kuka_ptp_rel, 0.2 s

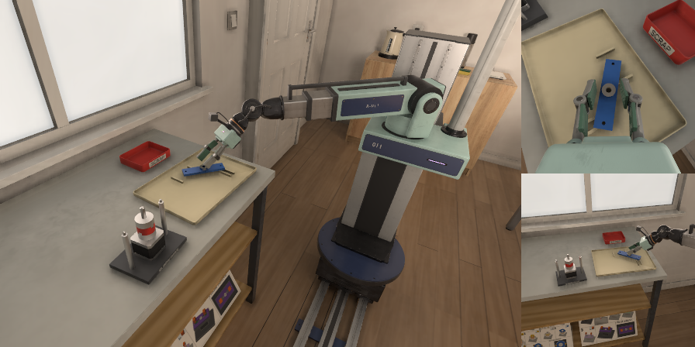R joints 55 84 65 61 -148 41 -42, 541 -558 54, 68 -36 -64, -47 -88 0, 40. Torso joints 555. Camera 1248 -20 604, -75 -35 -56, -47 88 7

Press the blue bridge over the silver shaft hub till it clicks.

PTP_REL {A1 -0.01, A2 -0.48, A3 0.4, A4 0.4, A5 0.31, A6 -0.41, A7 -0.39}
